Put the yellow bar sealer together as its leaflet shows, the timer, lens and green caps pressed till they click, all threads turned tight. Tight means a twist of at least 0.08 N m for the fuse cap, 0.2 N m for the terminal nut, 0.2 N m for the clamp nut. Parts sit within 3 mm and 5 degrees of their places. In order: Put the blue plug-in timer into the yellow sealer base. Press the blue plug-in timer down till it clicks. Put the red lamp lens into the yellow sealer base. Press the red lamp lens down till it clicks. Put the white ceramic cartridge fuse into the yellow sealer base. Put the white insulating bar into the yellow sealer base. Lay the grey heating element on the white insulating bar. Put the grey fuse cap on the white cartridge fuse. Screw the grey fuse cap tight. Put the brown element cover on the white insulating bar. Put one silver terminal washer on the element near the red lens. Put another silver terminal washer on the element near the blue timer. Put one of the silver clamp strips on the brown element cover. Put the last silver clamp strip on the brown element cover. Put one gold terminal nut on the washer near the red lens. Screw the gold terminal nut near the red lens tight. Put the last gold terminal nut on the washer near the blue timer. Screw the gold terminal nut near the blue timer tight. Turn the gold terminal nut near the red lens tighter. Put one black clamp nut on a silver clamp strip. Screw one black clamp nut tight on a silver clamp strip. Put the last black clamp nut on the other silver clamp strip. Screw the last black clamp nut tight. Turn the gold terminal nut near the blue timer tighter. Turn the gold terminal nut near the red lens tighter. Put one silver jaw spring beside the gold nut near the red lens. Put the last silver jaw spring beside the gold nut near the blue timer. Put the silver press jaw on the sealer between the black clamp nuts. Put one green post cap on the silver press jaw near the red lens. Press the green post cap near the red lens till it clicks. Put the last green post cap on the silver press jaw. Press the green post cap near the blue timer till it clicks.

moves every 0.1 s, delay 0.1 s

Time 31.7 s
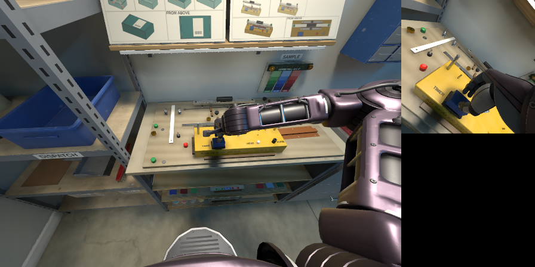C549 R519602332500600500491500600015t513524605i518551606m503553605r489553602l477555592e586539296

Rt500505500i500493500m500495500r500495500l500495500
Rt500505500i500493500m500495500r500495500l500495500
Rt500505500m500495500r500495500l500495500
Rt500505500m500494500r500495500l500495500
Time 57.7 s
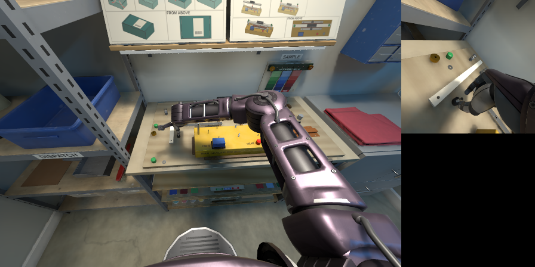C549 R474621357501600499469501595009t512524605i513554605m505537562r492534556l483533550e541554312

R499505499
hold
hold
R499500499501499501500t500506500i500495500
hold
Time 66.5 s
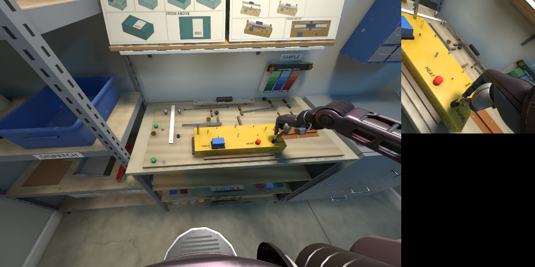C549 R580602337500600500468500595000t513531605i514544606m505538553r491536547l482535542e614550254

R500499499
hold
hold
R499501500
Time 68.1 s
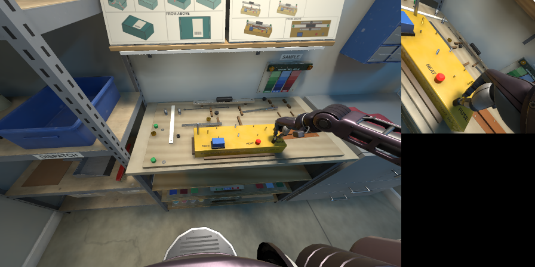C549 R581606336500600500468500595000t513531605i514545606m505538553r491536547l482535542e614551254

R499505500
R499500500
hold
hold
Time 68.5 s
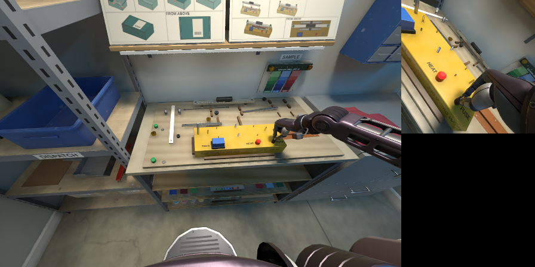C549 R581607336500600500468500595000t513531605i514545606m505538553r491536547l482535542e614551254

hold
hold
Rt503512496i500495497
Rt503511496i500495497
R498499500t501505498i500497499
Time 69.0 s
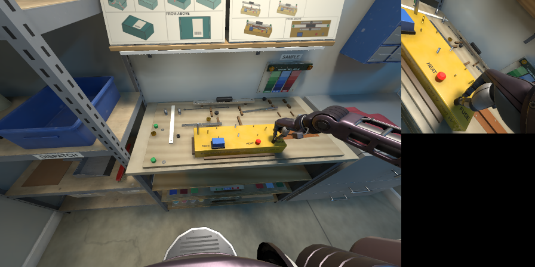C549 R581607336500600500468500595000t513531605i514545606m505538553r491536547l482535542e614551254

Rt499500500i500501500
Rt499498500i500503501
Rt500496500i500505501
Rt500493500i499512500m500499503r500499502l500499502
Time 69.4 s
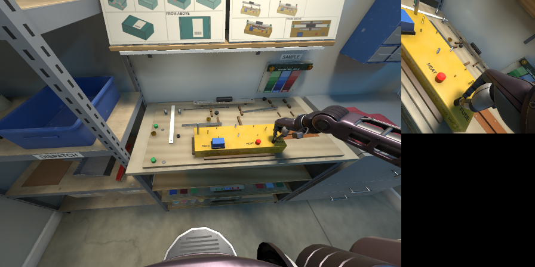C549 R581607336500600500468500595001t513528605i514545606m505538553r491536547l482535542e614551254

Rt500493499i499510499m500499506r500498503l500499503
Rt499498500i499506499m500499506r500498506l501498505
Rt499502499m500500505r500500504l500499503
Rt500503500m500500504r500500502l500500503
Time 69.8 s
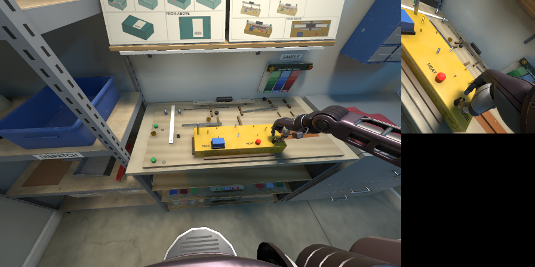C549 R581607336500600500468500595011t513522605i513554606m505536559r492534551l482534546e614551254

Rm500500502r500500502l500500502
R499498499m500500502
R499496499
R499493500r500500502l500500501
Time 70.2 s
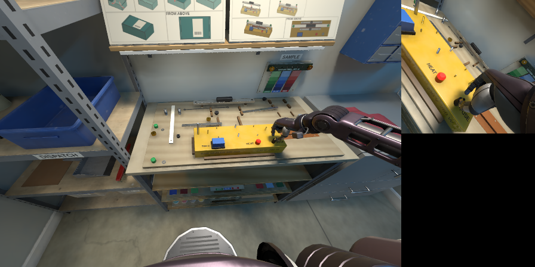C549 R581606336500600500468500595008t513525605i513554606m505536562r492534554l482533549e614551254

R499491500
R499488500
R499485499
R499487499
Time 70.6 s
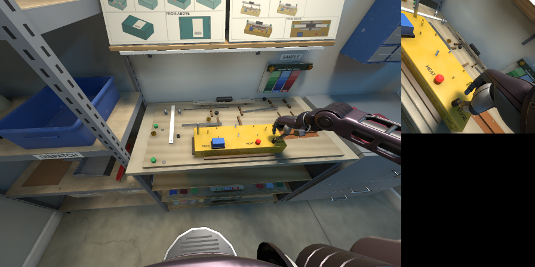C549 R581603336500600500468500595008t513525605i513554606m505536562r492534555l482533550e615550254

hold
hold
hold
hold
hold
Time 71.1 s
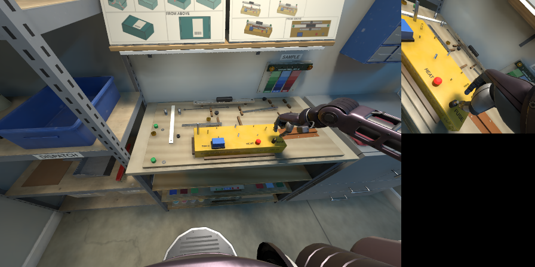C549 R581600336500600500468500595008t513525605i513554606m505536562r492534555l482533550e615550253

hold
R499495500
R499491500
R499491500
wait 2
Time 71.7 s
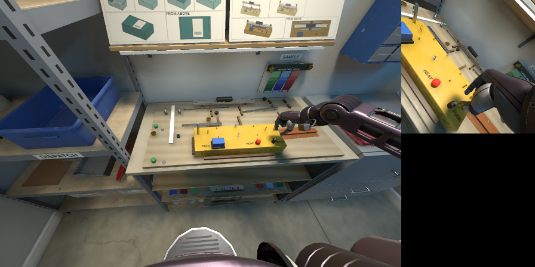C549 R581598336500600500468500595008t513525605i513554606m505536562r492534555l482533550e615550253

hold
Rt500499500i500501500
Rt500492501i499510501
Rt500479502i499522501
Rt500470500i500530499
Rt500472497i501525497
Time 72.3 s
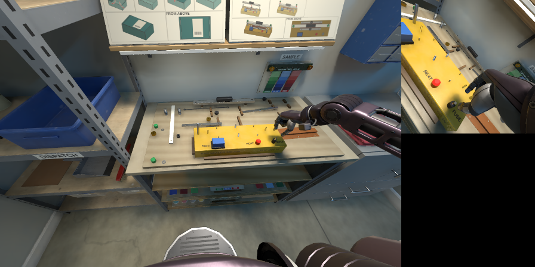C549 R581598336500600500468500595028t513513607i512569607m505537562r492534555l482533550e615550253

hold
hold
hold
hold
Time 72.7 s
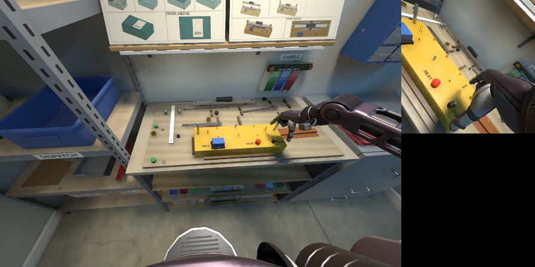C549 R581598336500600500468500595060t513490603i513588604m505537562r492534555l482533550e615550253

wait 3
B501501500
B507505500
B518514500
R497500502500501499500 B531523500
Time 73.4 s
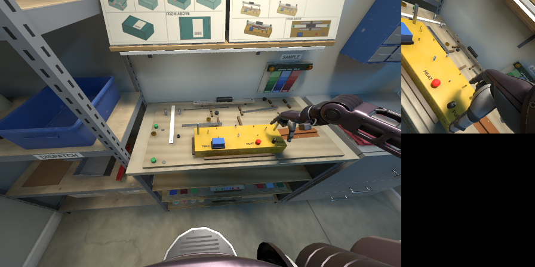C548 R580598337500600500468500595060t513490603i513588604m505537562r492534555l482533550e613550256

B542531501
R495501504 B546534501
B545534501
B539529500
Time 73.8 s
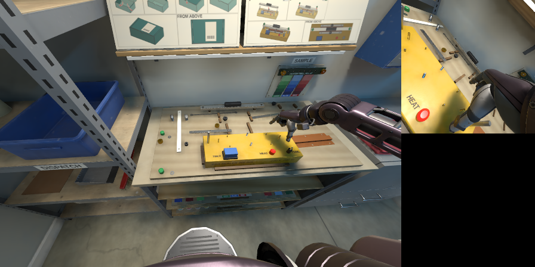C549 R580598336501600500469500595060t513490603i513588604m505537562r492534555l482533550e613550255

B528521501
B515511500
hold
hold
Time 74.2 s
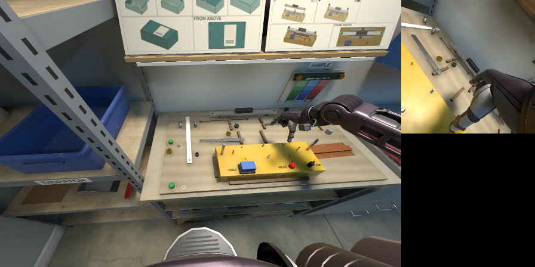C549 R581598336501600500469501595060t513490603i513588604m505537562r492534555l482533550e616550251

hold
hold
hold
hold
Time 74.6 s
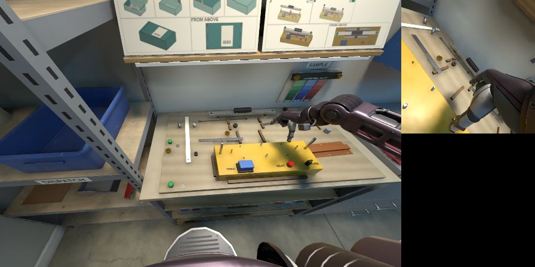C549 R581598336501600500469500595060t513490603i513588604m505537562r492534555l482533550e614550254

hold
hold
hold
hold
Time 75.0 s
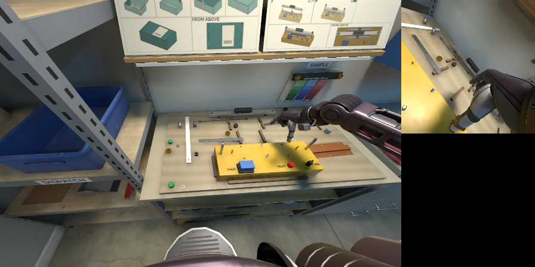C549 R581598336501600500469500595060t513490603i513588604m505537562r492534555l482533550e615550253

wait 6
R497500500500499500500t500501501i500499501l501499501
R489502501500496500500t500508500i499491499
R479504503500492500500t500514496i499489495
R467506506500487500500t500515489i500486488
R457508508500484500500t500513488i500489488
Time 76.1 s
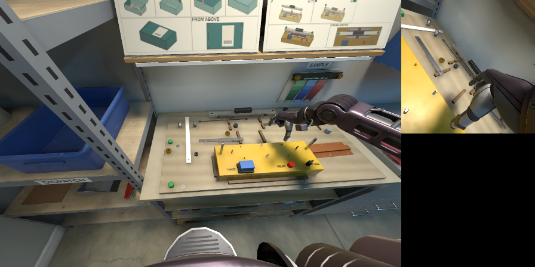C549 R576599337501600500463500593044t513500602i512577602m505537562r492534555l482533550e613549258

R451510510500481500500t501511491i501490492
R449511510500480500500t501511496i501490497
R449510510500480500500t500501500i501500500l500500499
R450510509500481500500t500504499i500496500e479497536
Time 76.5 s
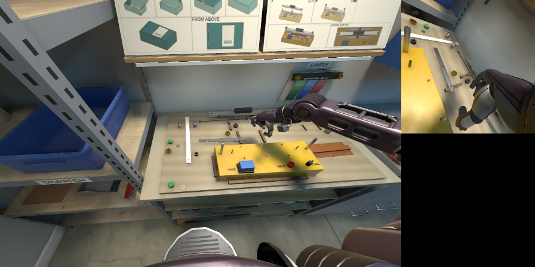C549 R557603341501600500440501580024t513514591i513564592m505537562r492534555l482533550e608548271

R450510508500480500500t500501499i500498499
R450510509501480500500t500505498i500494498m500500498r500500498l500501498
R450510509500480501500t500502499i500498499m499500500r500499500l500500501
R450510509500481501500t500499500i500499500m500500501l500500501
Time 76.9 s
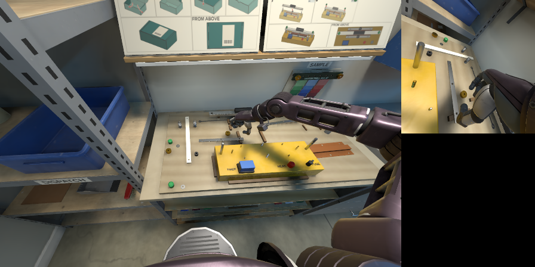C549 R538607345501600500421501561020t513517590i514561591m505537561r492534555l482533549e598549286

R450510509500481500500t500501500i500497500m500500499r500500499l501500500
R449510509501480500500t500499500i500499500m500500501r500500501l501500500e463508532
R450510509501480500500t500503499i500497499m500500499r500500499l500500499
R451510509500481500500t501501500i500502500m500500501r500500501l500500501
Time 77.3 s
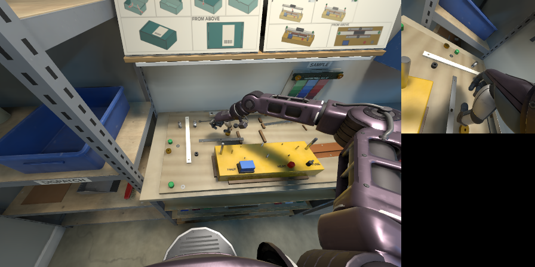C549 R518611349501600500407501538018t513517590i514559591m505536562r492534555l483533550e584552298

R450510508500481500500
R450510508500481500500
R451510508501481501500
R453510508501481501500
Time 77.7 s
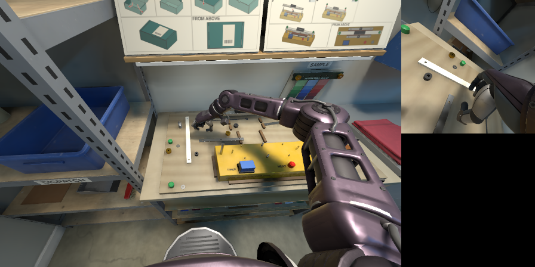C549 R499615353501600500401501512018t514518590i514561591m505536562r492534555l482533550e565559307

R461508507501484500500e451509510
R471506505500488500500
R484502503
hold
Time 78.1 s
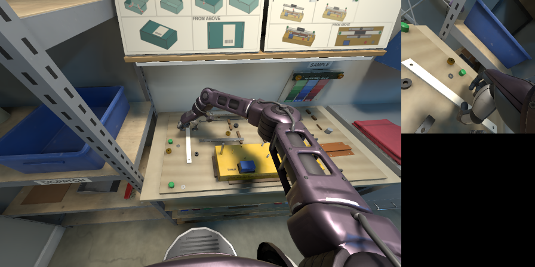C549 R486618356500600500400500492018t514518590i514561591m505537562r492534556l482533550e549563310

R499499499501500500500
hold
hold
hold
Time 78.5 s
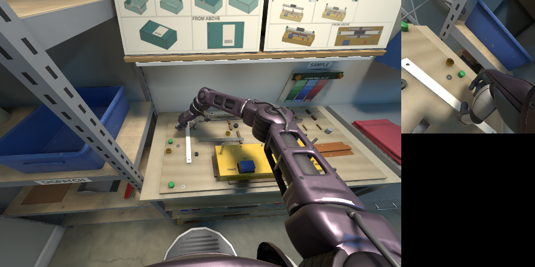C549 R485618356500600500400500492018t514518590i514561591m505537562r492534556l482533550e549563310

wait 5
R500499498
hold
hold
hold
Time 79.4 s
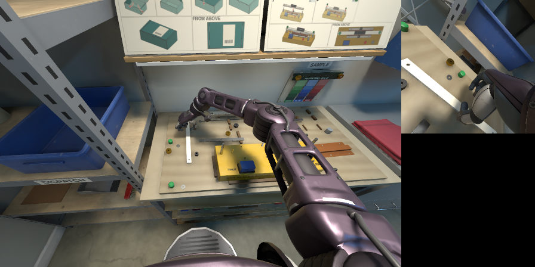C549 R485618356500600500400500492018t514518590i514561591m505537562r492534556l482533550e549563310

R500507499
R501515499
R501521498
R500522498
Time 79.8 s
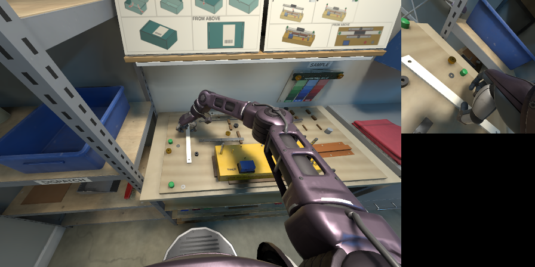C549 R486623356500600500400500492018t514518590i514561591m505537562r492534556l482533550e549566310

R500519498
R499514499500500499500
R499509499
R499507499
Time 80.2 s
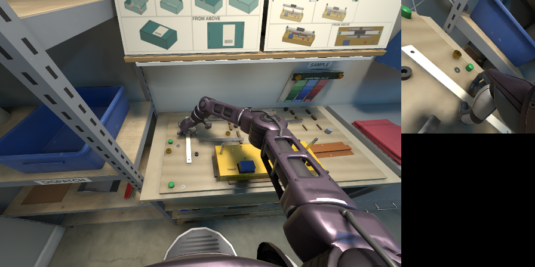C549 R486629356500600500400500492018t514518590i514561591m505537562r492534556l482533550e547569309

hold
hold
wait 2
R499501499
hold
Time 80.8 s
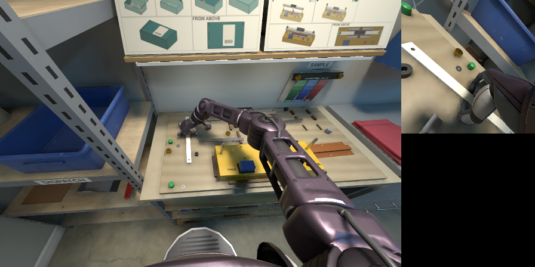C549 R486631356500600500400500492018t514518590i514561591m505537562r492534556l482533550e547570309

R499502499
hold
hold
Ri500500501
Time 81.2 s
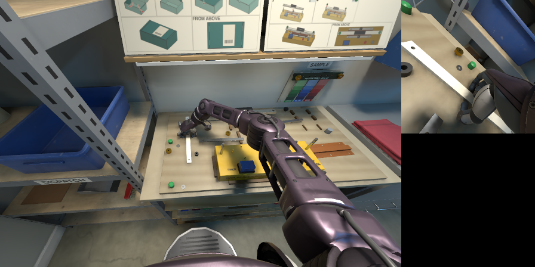C549 R486631356500600500400500492018t514518590i514560591m505537562r492534556l482533550e546570309

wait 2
Rt500505500i500495500
R500501499
hold
R500500499i500495500
Rt500501500
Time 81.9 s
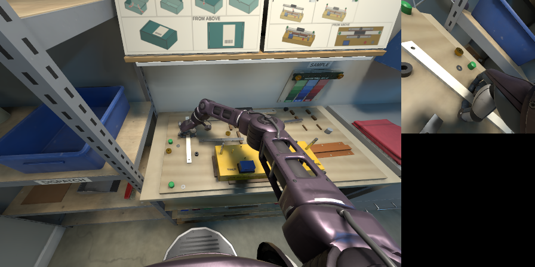C549 R486631356500600500400500492011t514523590i514556591m505537562r492534556l482533550e546571309

Rt500498500i501496500
Ri500499500
Rt500501499i500498499m500500498r500500498l500500498
R499501499m500500497
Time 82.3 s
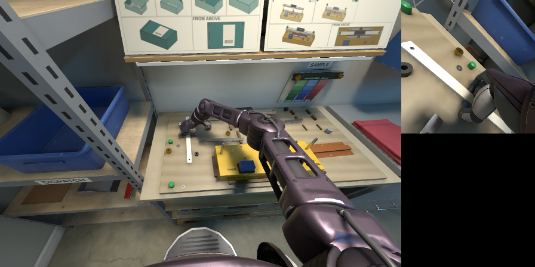C549 R486631356500600500400500492011t514522590i515553591m505536562r492534555l482533550e546570309

Rt500503499i500498499r500500497
R499500499i500498500m500500497l500500498
Rt500502500r500500498
Rm500500498r500501498l500500498
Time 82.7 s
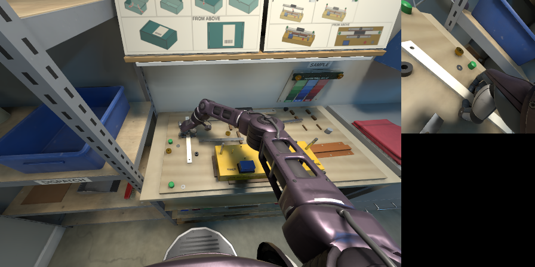C549 R486631356500600500400500492009t514524590i515553591m505537558r492534552l482533547e546571309

R499501499i500497500m500500498l500501498
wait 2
R499498499
R499494499
R499488499
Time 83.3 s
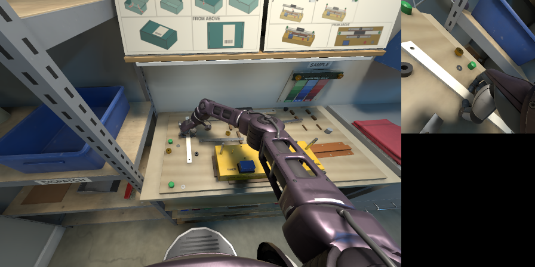C549 R486631356500600500400500492009t514524591i515553592m505537556r492535551l482534546e546570309

R500481499
R501470498
R504462497500502500500
R512463494500508500500e530475499
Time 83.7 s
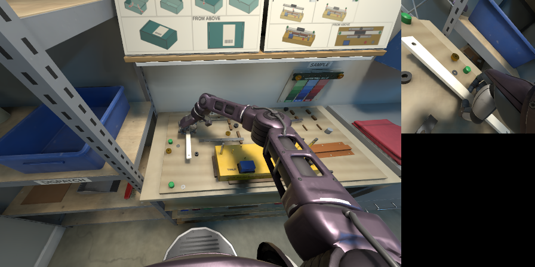C549 R487620356500600500400501493009t514524591i515553592m505537556r492535551l482534546e551565310

R522469491500513500500e541474495
R530476488500517500500
R534480486500519500500
R535483485500520500500
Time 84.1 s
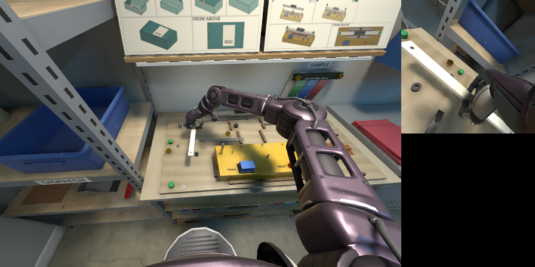C549 R497610352501600501401501514009t514524591i515553592m505537556r492535551l482534546e568555306

R535484485499520500500
R534484485499520501500
R534484485499521501500e538479476
R534484485500520500500
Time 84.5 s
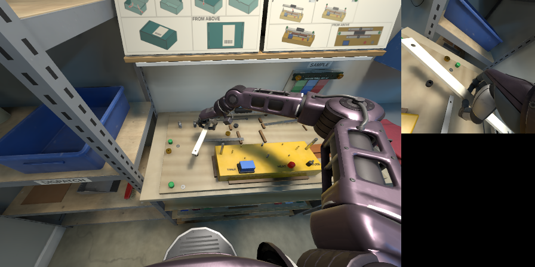C549 R511605346500600500409500540009t514524591i515553592m505537556r492535551l482534546e584548298

R534483486500520499500
R535483486499520500500
R535484486499520500500
R535485485500521500500
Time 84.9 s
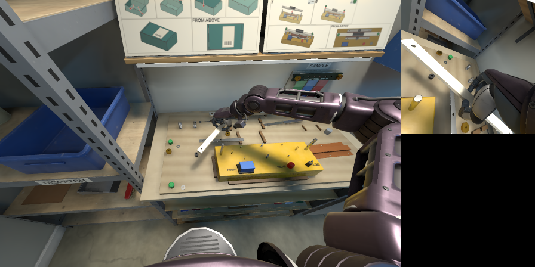C549 R525599341500600500423500564009t514524591i515553592m505537556r492535551l482534546e596544287

R534487485500521499500
R534491486500520500500
R534495486499520500500
R535498486499520500500
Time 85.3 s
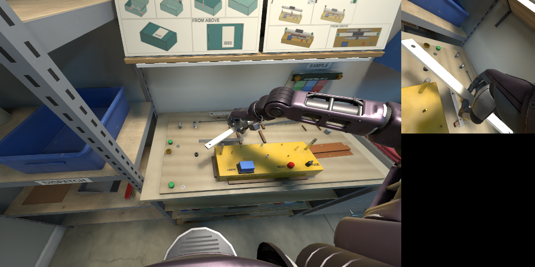C549 R539595335500600500444499583009t514524591i515553592m505537556r492535551l482534546e605544275

R535498486500520499500
R535498486500520499500
R534499486500520499500
R534500487500520500500
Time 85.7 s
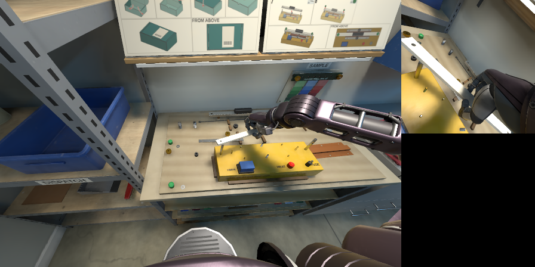C549 R553595330500600500468500595009t514524591i515553592m505537556r492535551l482534546e611547263

R533503487500520500500
R528512489500516500500
R521521492499512499500
R513527495499508499500
